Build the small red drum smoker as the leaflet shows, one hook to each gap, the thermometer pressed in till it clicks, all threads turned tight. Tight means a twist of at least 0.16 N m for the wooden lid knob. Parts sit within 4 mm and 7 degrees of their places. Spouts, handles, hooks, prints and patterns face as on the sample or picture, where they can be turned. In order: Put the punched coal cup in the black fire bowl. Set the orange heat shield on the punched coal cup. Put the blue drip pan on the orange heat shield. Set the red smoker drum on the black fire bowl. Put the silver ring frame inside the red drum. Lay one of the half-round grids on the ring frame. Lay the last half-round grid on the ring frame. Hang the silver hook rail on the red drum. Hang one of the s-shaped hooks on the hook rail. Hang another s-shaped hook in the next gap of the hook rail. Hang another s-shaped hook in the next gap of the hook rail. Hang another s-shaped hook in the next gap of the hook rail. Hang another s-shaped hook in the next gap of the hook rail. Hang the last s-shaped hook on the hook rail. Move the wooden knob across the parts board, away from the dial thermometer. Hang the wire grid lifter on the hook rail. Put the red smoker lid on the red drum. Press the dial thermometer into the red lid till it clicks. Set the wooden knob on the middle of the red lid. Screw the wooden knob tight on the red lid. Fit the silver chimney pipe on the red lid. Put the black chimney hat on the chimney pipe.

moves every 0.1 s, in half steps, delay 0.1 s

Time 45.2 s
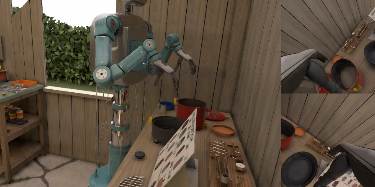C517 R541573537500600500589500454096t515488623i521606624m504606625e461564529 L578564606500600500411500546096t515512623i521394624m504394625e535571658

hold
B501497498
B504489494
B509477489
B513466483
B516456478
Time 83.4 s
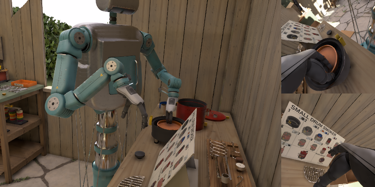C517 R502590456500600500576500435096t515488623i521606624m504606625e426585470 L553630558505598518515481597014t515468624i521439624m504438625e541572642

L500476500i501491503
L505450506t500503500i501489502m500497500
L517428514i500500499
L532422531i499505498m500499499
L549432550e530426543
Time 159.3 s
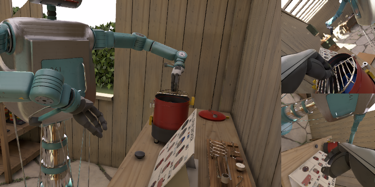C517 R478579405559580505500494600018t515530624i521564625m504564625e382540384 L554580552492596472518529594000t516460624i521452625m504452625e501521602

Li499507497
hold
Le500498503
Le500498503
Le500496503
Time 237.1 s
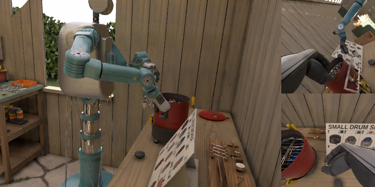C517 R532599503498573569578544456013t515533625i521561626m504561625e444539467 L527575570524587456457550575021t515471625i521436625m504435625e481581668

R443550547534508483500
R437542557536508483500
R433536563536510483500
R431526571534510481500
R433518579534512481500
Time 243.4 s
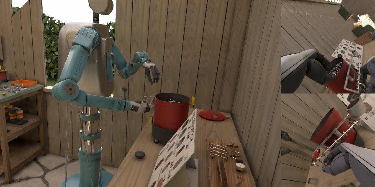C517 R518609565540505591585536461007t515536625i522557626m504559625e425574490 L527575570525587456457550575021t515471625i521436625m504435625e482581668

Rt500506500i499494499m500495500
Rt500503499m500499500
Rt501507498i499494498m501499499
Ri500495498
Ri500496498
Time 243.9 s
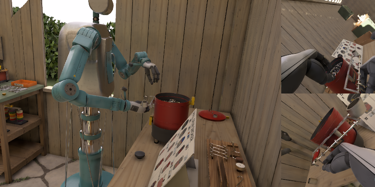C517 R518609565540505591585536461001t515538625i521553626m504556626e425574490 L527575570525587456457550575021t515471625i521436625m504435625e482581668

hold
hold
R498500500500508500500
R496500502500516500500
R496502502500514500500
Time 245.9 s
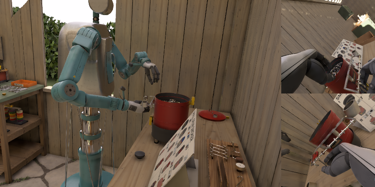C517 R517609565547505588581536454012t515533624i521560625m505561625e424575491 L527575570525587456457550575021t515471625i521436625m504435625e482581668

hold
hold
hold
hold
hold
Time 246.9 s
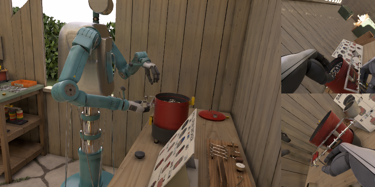C517 R518608565547505588581536454010t515535624i521560625m505560625e424575490 L527575570525587456457550575021t515471625i521436625m504435625e482581668

Rt500501501m500498500
Rt500504500i500496500m500495500
Rm500496500
Rt500505500i500496500m500495500
Rt500502500i500496500m500495500
R500500498t500499500i500496500m499500500
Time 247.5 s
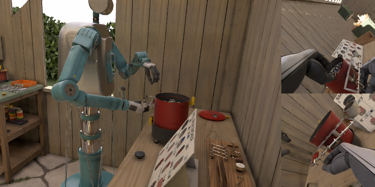C517 R518608565547505588581536454002t515538625i521556625m505555626e424575490 L527575570525587456457550575021t515471625i521436625m504435625e482581668

Ri500495500
Rt500506499i500499500m500498499
Rt501508498i500500499
hold
Ri500498499
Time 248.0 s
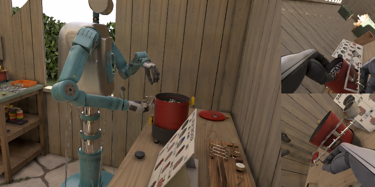C517 R518608565547505588581536454001t515539625i521554626m504554626e424574490 L527575570525587456457550575021t515471625i521436625m504435625e482581668

Rt500505499
Ri500497499
hold
hold
R500498500
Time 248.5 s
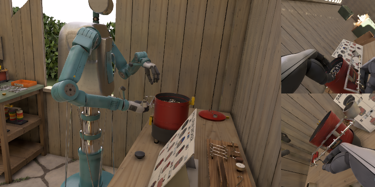C517 R518608565547505588581536454000t515539625i521554625m504554626e424574490 L527575570525587456457550575021t515471625i521436625m504435625e482581668

R500496502
R500496504500498500500
R500498506
hold
R502500502
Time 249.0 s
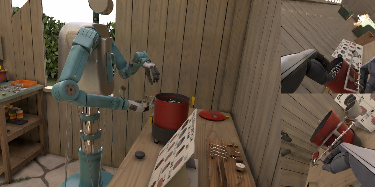C517 R518608565547505588582536455000t515539625i521555625m504554626e425574490 L527575570525587456457550575021t515471625i521436625m504435625e482581668

R502502502
R500504500
R500504500
hold
hold
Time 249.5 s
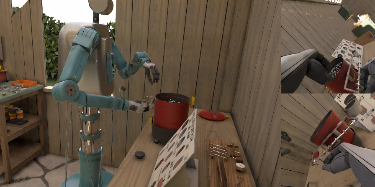C517 R518608566547505588582536455000t515539625i521555625m504554626e425575490 L527575570525587456457550575021t515471625i521436625m504435625e482581668

hold
hold
Rt501504499i500498500
Rt500501500i500499500m500499500
Rt500499500i500501500m500501500
Rt500499500m500502500
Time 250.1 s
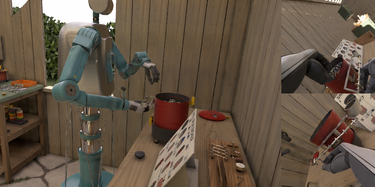C517 R518608566547505588582536455001t515538625i521555626m504554626e425575491 L527575570525587456457550575021t515471625i521436625m504435625e482581668

Rt500498500i500502500m500503500
Rt500498500i500503500m500503500
Rt500494500i500506500m500506500
Rt500496500i500504500m500504500
Rt500497499m500503499
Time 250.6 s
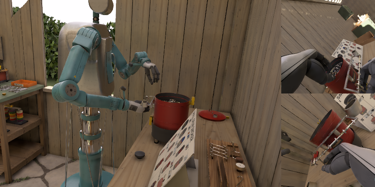C517 R518609566547505588582536455010t515534625i521559625m504559626e425575491 L527575570525587456457550575021t515471625i521436625m504435625e482581668

hold
hold
hold
hold
Rm500499500
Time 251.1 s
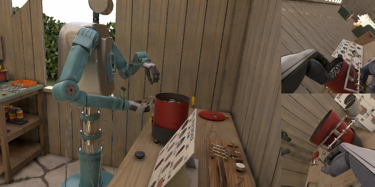C517 R518609566547505588582536455013t515533624i521560625m504561625e425575491 L527575570525587456457550575021t515471625i521436625m504435625e482581668

hold
hold
R498498500502508506500t500502500i500498500
R496498498502514512500t500504499i500497499
R496498498502510510500t500501500i500499500
R498500500m500499500
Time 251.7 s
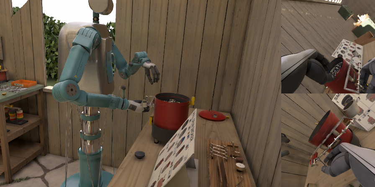C517 R517608565551506586578540451011t515534624i521559625m504560625e426574489 L527575570525587456457550575021t515471625i521436625m504435625e482581668

hold
hold
Rt500502500i500497500m500498500
Rt500504500i500495500m500495500
Ri500494500
Rt500504500i500494500m500495500
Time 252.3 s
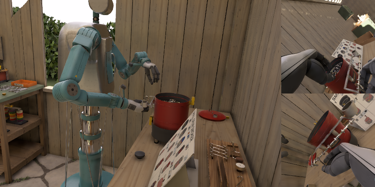C517 R517608565552507585576542450007t515536624i521557626m504558625e426574489 L527575570525587456457550575021t515471625i521436625m504435625e482581668

Rt500504500i500495500m500495500
Rt500501500i499498499m500500499
Rt500504498i499497498m500500499
hold
Rt500507498i500496499m500497500
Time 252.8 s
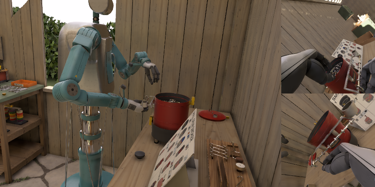C517 R517608565552507585576542450002t515537625i521553626m504554625e426574489 L527575570525587456457550575021t515471625i521436625m504435625e482581668

hold
hold
hold
hold
R502498498498492498500
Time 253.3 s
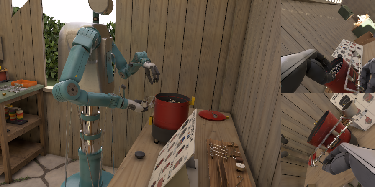C517 R517608565552507585576542450000t515538624i521553626m504554626e426574489 L527575570525587456457550575021t515471625i521436625m504435625e482581668

R502496496498484498500
R504496496498478496500
R504498496498474494500
R504500496498476494500
R502502498498482496500
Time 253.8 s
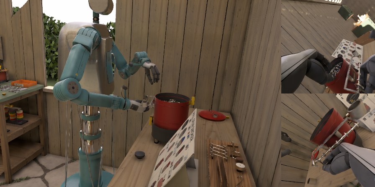C517 R518608565539507592584538462000t515538624i521553626m504554626e428572486 L527575570525587456457550575021t515471625i521436625m504435625e482581668

R500504498
hold
R500502500
R500500500500500500500
R500500500t501505499
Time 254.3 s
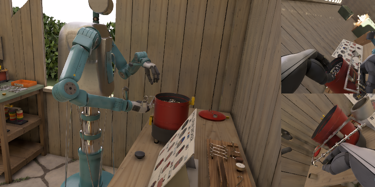C517 R517608565532507595587537468000t515538624i521553626m504554626e426573488 L527575570525587456457550575021t515471625i521436625m504435625e482581668

hold
hold
R500502498500498500500
Rt501504499i500497499
Rt500501500i500499500m500499500
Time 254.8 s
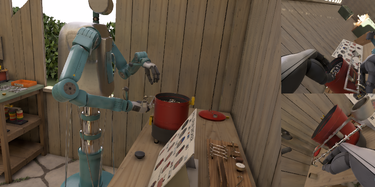C517 R517608564531507595588537469001t515537625i521553626m504554626e425573489 L527575570525587456457550575021t515471625i521436625m504435625e482581668

Rt500499500i500501500m500501500
Rt500499500i500501500m500502500
Rt500498500i500502500m500503500
Rt500498500i500503500m500503500
Rt500495500i500507500m500506500
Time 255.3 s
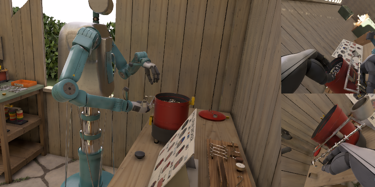C517 R517609564531507595588537469004t515535625i522554626m504556626e425574489 L527575570525587456457550575021t515471625i521436625m504435625e482581668

Rt500497499
Rt500499499i500505499
hold
hold
hold
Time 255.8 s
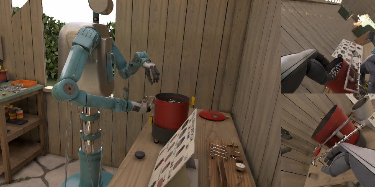C517 R517609564531507595588537469013t515533624i521561625m504561626e425574489 L527575570525587456457550575021t515471625i521436625m504435625e482581668

hold
Ri500499500m500500499
hold
hold
hold
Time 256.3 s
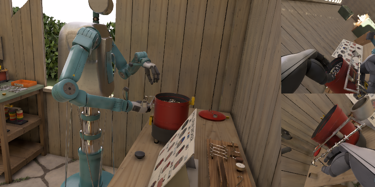C517 R517608564531507595588537469013t515533624i521560625m504561625e425574489 L527575570525587456457550575021t515471625i521436625m504435625e482581668

R498500488
R492500476
R483502464
R473502456
R459502441496496504500
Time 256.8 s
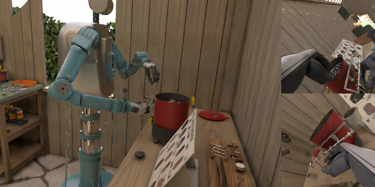C517 R515609559531507595588537469012t515533624i521560625m504561625e418575493 L527575570524587456457550575021t515471625i521436625m504435625e482581668

R449502427492492508500
R461506415486488514500
R480508408480484518500e519424422
R508504406474484520500e553418411
R530502405472484518500e571420419
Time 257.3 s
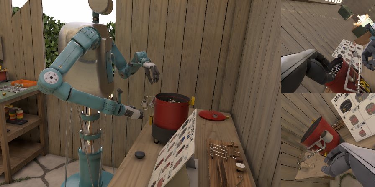C517 R506610538519522596586543473012t515533624i521560625m504561625e410563485 L527575570525587456457550575021t515471625i521436625m504435625e481581668

R549496411470486516500e585426433
R559490419468488517500
R565482427466492515500
R567474431464494513500
R565464439464494511500
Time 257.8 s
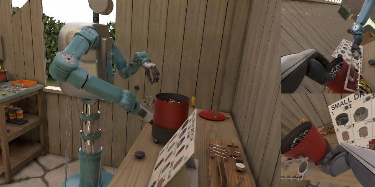C517 R519609516504550587582547469012t515533624i521560625m504561625e431543468 L527575570525587456457550575021t515471625i521436625m504435625e481581668

R559456447464496511500
R553446455464498513500
R547436463464498511500
R538426471464500511500
R528420480464500511500
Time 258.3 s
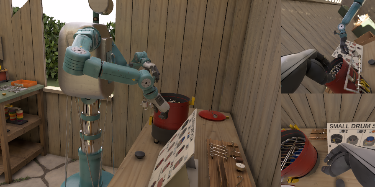C517 R533596502495575566579544456012t515533624i521560625m504561625e444536466 L527575570525587456457550575021t515471625i521436625m504435625e482581668

R516416488466502509500
R508420494470502508500
R502436496476502506500
R500456498484500506500
R498478500492500504500
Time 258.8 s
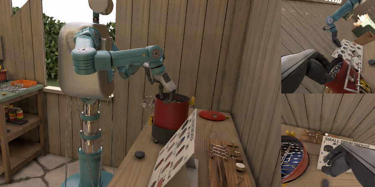C517 R536577498491589544575536444012t515533624i521560625m504561625e452536468 L527575570525587456457550575021t515471625i521436625m504435625e482581668

hold
hold
hold
B500498502
B499494508
B497489516
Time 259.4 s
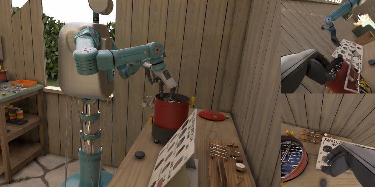C517 R536575499489590542574535443012t515533624i521560625m504561625e454536468 L527575570525587456457550575021t515471625i521436625m504435625e481581667

B495483525
B494477533
B494471541
B493466549
B492462555
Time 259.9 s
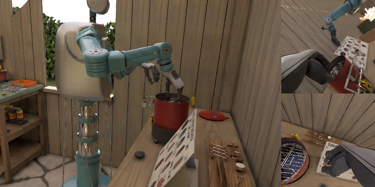C517 R545575500484590541581536453012t515533624i521560625m504561625e465536461 L527575570530586460448550569021t515471625i521436625m504435625e472581662

B491458561
B490454566
B490450571
B490448575
B490446577
